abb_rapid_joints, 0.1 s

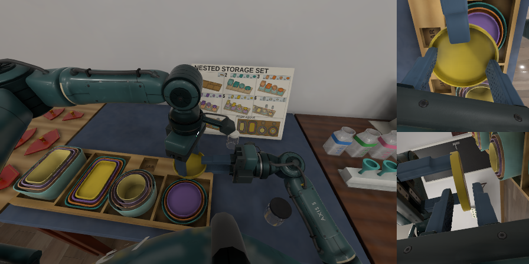R joints 12 17 -22 110 -81 69 -154, 364 26 166, -9 100 -5, 1 -4 -100, 27. L joints 92 30 -87 118 93 -92 -18, 361 70 179, 1 0 -100, -96 27 -1, 66. Torso joints 346. Base. Head 8 43. Camera 111 11 519, 72 10 -68, 14 -99 0
T_ROB_R: MoveAbsJ [12.0,16.8,-22.5,110.0,-80.7,69.3,-154.2], vmax, fine, tool0;
T_ROB_R: g_MoveTo 26.8;
T_ROB_L: MoveAbsJ [92.3,30.4,-87.5,118.1,92.8,-92.2,-17.6], vmax, fine, tool0;
T_ROB_L: g_MoveTo 65.7;
Set_torso [346.3];
Set_base [0.0,0.0,0.0];
Set_head [7.8,43.1];

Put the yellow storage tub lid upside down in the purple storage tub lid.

T_ROB_R: MoveAbsJ [12.0,17.5,-21.8,110.1,-79.9,69.7,-154.3], vmax, fine, tool0;
T_ROB_L: g_MoveTo 75.6;
Set_head [8.0,43.1];
